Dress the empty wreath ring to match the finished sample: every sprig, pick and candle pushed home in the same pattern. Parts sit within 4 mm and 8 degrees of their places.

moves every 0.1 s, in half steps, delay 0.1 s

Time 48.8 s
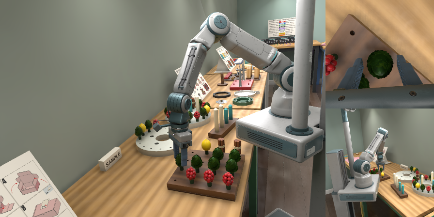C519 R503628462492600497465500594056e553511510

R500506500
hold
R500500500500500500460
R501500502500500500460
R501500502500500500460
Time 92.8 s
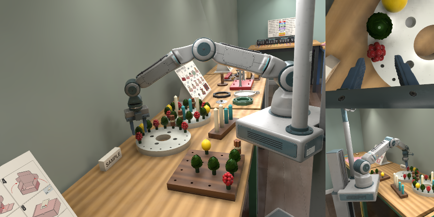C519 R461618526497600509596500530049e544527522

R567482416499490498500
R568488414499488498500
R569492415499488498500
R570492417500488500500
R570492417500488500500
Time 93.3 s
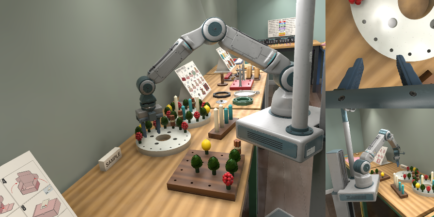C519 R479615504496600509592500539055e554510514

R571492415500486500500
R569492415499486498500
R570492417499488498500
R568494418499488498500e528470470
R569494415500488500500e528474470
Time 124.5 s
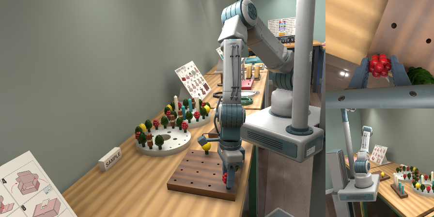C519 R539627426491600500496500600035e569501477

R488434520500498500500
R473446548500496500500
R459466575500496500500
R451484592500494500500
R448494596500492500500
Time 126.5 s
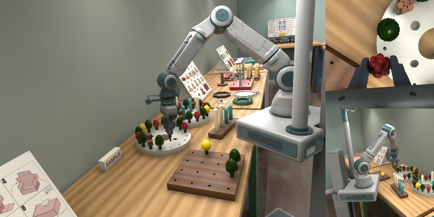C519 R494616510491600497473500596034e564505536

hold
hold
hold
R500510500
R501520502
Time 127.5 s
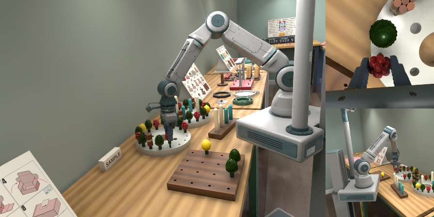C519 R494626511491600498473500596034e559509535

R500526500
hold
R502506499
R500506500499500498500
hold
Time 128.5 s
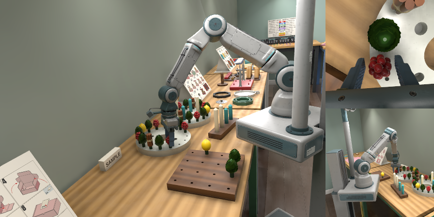C519 R494630511491600498473500596049e558511535

hold
hold
R500482500
R502462499
R508440494500498500500
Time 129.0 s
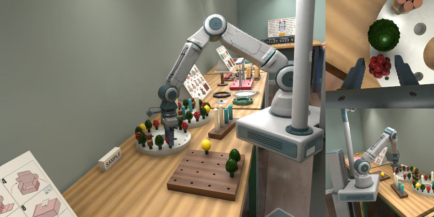C519 R494626511491600498473500596049e559509535

R519428484
R539432467500496500500
R560448449500496500506
R571468437499496498500
R576484432499494498500
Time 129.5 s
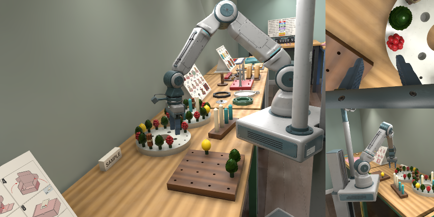C519 R505612500491600497470500595055e571496530

R580494432499494498500e530468467
R582498431500494500500e527472466
R580500432500494500500
R579500431500494500500
R579500431501494497500
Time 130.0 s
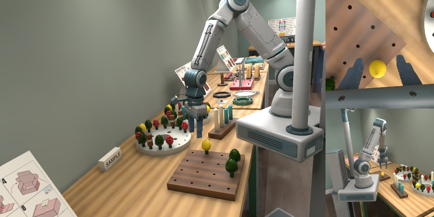C519 R526611482491600497465500594055e578488520

R579500431501494497500
R579500431499494498500
R580500432500494500500
R577502436
R569506442499496498500
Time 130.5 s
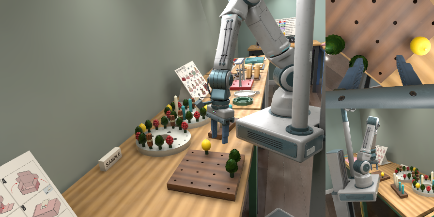C519 R547612464491600497460499592055e585484507

R548512458
R528518475
R512514489
R505506497
hold
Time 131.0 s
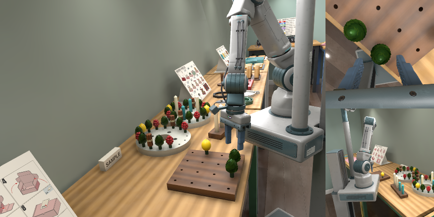C519 R554615457492600496459500591055e585484502

hold
R498514501
R498530501
R501550502
R501558502
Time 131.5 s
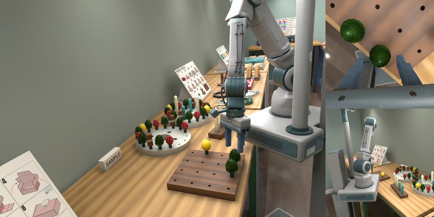C519 R553620458492600496459500591055e581487498

R501554502
R500540500
R500520500
R500506500
hold
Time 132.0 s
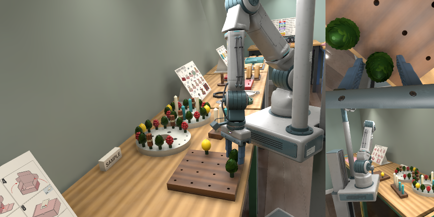C519 R553629458492600496459500591055e576491491

R501500502500500500460
R500498500500500500460
R500498500500500500460
R500500500501500502490
R500500500501500502490
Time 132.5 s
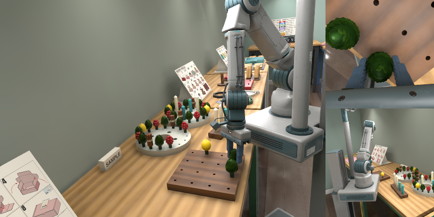C519 R554629458492600496459500591039e576491491

R500500500500500500490
hold
hold
hold
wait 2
R500480500
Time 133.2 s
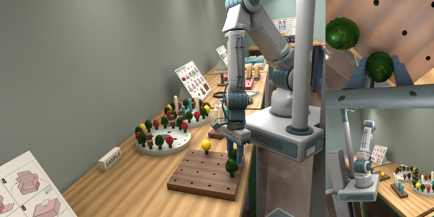C519 R553629458492600496459500591039e576491491

R500458500
R497428504500498500500
R491410509
R474408529500496500500
R456418550500492500500
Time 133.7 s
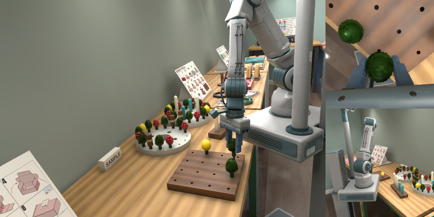C519 R552613459492600496458500591039e587483505

R441442568500490500500
R431464580499490498500e506500564
R425482585500490500500e489510562
R424492588500490500500
R425496587500490500500
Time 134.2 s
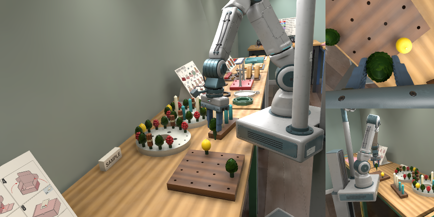C519 R536602479493600496450500587039e589483521

R425498587500490500500
R425500587501490502500
R425502587501490502500
R426510585501490502500
R430522583500492500500
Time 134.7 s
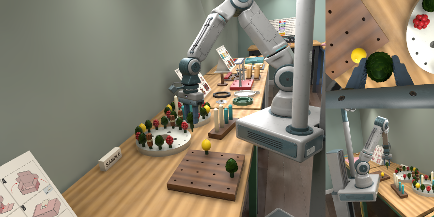C519 R516602502493600495442500582039e581490536

R440546571500494500500
R455564552501494502500
R474564529
R490548512
R499526503
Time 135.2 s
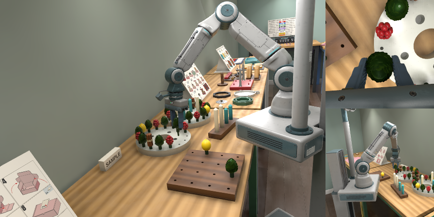C519 R504615516493600494438500579039e571501544

R502508499500500500500
hold
hold
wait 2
R500510500
R501522502
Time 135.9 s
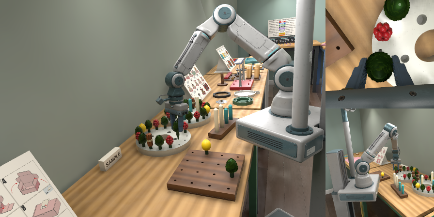C519 R504617516493600495438500579039e570502544

R503530501
R502532499
R500532500e485520505
R500532500
R500530500
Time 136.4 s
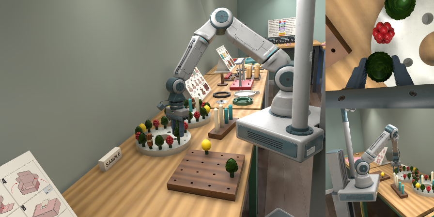C519 R504625516493600495438500579039e566507544

R502524499
R502516499
hold
hold
R501506502500500500514
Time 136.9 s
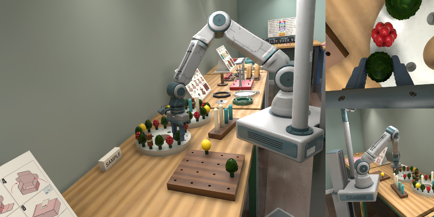C519 R504629516493600495438500579039e565508544

hold
R500504500
hold
hold
hold
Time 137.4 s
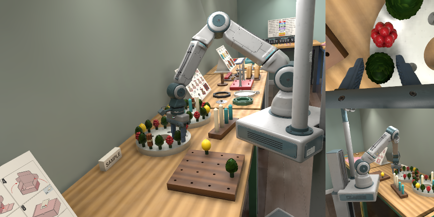C519 R505629516493600495438500579053e564508544

hold
R500480500
R500458500
R504434495500496500500
R515422486500490500500
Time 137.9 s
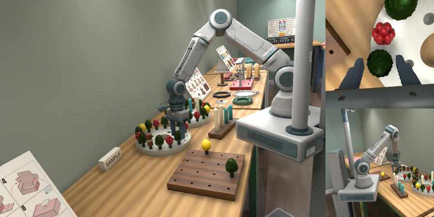C519 R505621516493600494437500578053e569504544

R537432463500486500500
R560454438499484498500
R573478423499482498500
R579494417500480500500
R578502420500482500500
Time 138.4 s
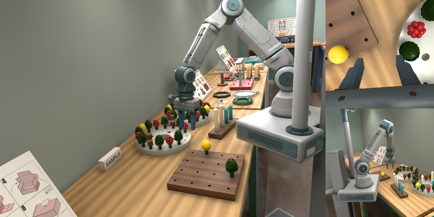C519 R520611500494600494426500568053e578493536

R574506424500484500500
R554514443499490498500e498492474
R535522467499494498500e488502486
R516516487e490504494
hold
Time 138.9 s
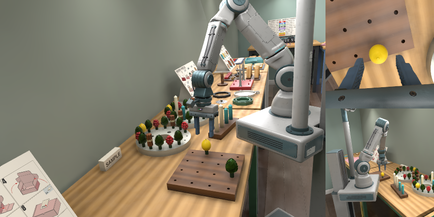C519 R532615487495600493421500561053e578490529

hold
hold
R498516501
R497532499
R499548498
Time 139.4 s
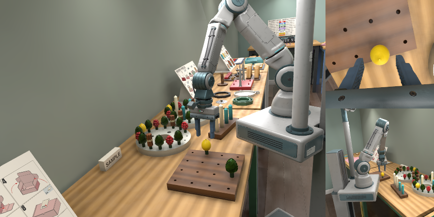C519 R532618487495600493421500561053e576492529

R500556500
R503552501
R503540501
R500520500
R500506500
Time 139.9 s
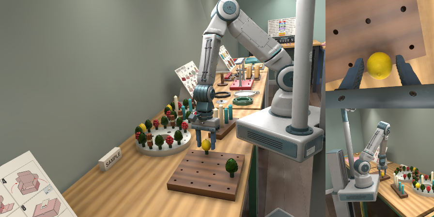C519 R532629487495600493421500561053e568497525

hold
R501498502500500500460
R500500500500500500460
R500500500500500500460
R500500500500500500490
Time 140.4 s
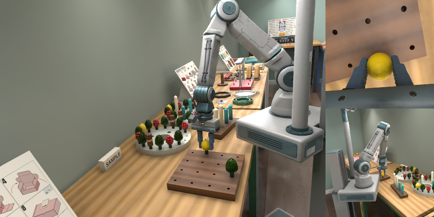C519 R532629487495600493421500561038e568497525

R500500500500500500490
R500500500500500500490
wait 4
R500484500
R500466500
R498446505
R492436515501498502500
R479444538500496500500
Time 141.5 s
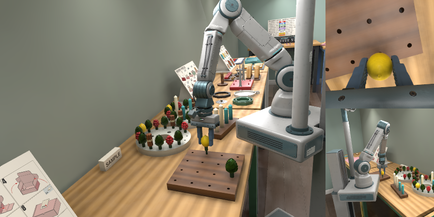C519 R531621488495600493421500561038e575492529

R466462562500494500500
R456480581499490498500
R451490590500488500500
R451496592500490500500
R451498590500490500500e501532564
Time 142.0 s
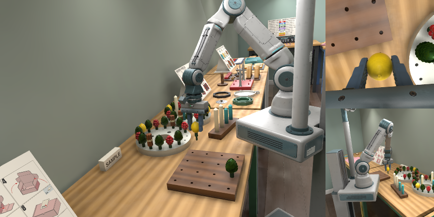C519 R522613506495600493416500554038e579495544

R455502583500490500500
R461506574
R474514549501496502500
R486522525
R496518509
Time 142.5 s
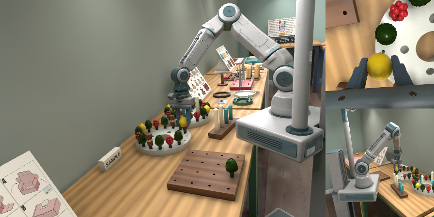C519 R512615524496600492413500549038e578503555

R499506503
hold
hold
R501510502
R504522503
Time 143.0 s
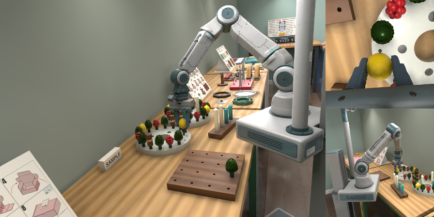C519 R512617525496600492413500549038e577503555

R503530501
R503530501
R502532499
R502532499
R500530500
